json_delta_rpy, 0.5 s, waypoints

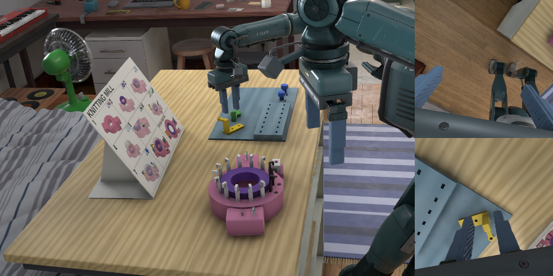R 443 -427 111, 0 0 -100, 90 44 0, 28. L 387 331 388, 0 0 -100, 0 -100 0, 110. Base. Camera 608 1077 800, -5 -89 -46, -99 11 -10

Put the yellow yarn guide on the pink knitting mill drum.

{"right": {"position": {"x": 13.5, "y": -39.1, "z": -30.1}, "rotation": {"roll": -0.2, "pitch": -0.2, "yaw": 6.5}}, "left": {"position": {"x": 0.3, "y": -0.4, "z": -0.1}, "rotation": {"roll": 0.0, "pitch": 0.1, "yaw": 0.0}}, "base": {"forward": 0.2, "left": 0.2, "turn_left": 0.0}}
